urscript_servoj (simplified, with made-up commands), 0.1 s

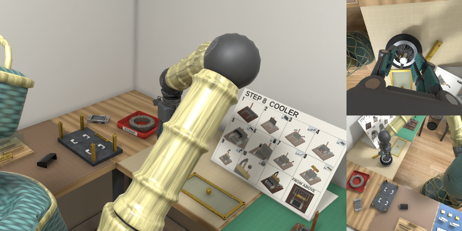R joints 148 23 24 102 143 59 171, 733 -214 109, 0 0 -100, 65 -76 0, 49. Torso joints 423. Camera -397 -453 820, 87 18 -47, 23 -97 6
servoj([2.5816, 0.4064, 0.4119, 1.7859, 2.4875, 1.0376, 2.9814])
rq_move(144)
set_torso([0.423])

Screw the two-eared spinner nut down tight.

servoj([2.5792, 0.4102, 0.4183, 1.7857, 2.4804, 1.0424, 2.9595])
rq_move(128)
